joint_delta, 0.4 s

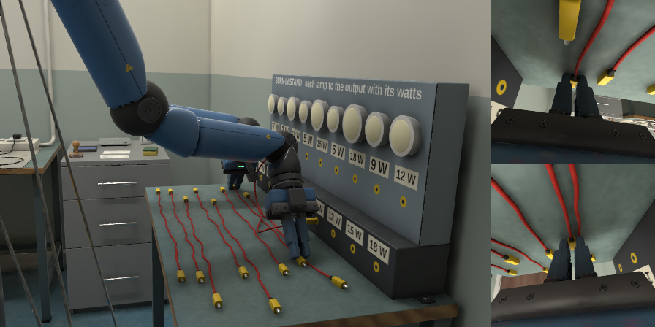R joints -18 18 62 -34 -92 111, 513 -207 21, 0 -59 -81, 100 -1 1, 11. L joints -2 15 66 -36 -84 96, 518 335 18, 0 59 -81, -100 0 0, 11. Torso joints 781. Base. Camera 186 -963 361, 27 94 -20, 96 -27 3

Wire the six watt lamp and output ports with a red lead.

R498493531501477486489 L498494533502477485489 B500500500
